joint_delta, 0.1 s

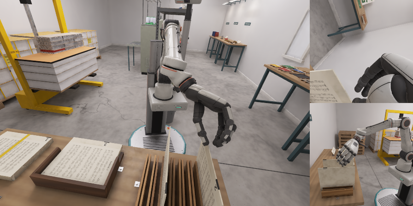R joints 10 16 94 -104 -51 60, 773 15 270, 64 -9 -77, 27 95 11, 13, tips 21 49 177, 30 83 178, 5 84 178, -18 85 173, -39 87 155. Torso joints 453. Camera 1087 -243 616, -85 15 -51, 14 99 5

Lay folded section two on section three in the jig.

R501517490506503490499t500500500i500500500m500500500r500500500l500500500
